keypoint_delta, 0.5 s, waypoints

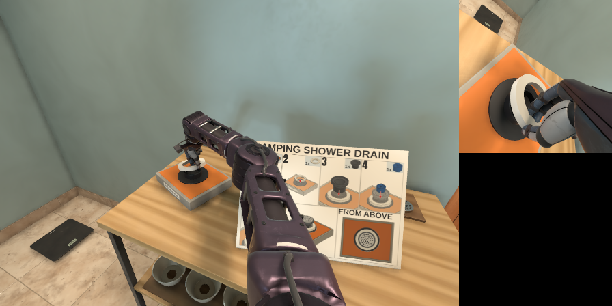R -121 418 656, 26 97 1, -59 15 80, 10, tips 13 27 104, 21 49 106, 5 51 105, -8 36 47, -19 35 42. Base. Head -62 29. Camera 524, 0 49 87, 100 0 0

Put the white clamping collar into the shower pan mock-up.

R499514495496501514508497497t504521492i497487495m499491496r500499500l500500500 B500500500
